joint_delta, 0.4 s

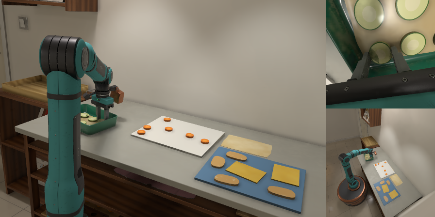R joints -22 0 113 0 67 37, 590 218 34, 0 0 -100, 26 97 0, 46. Camera -574 -574 600, 87 35 -33, 40 -92 7

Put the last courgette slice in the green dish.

R500504508500489500512
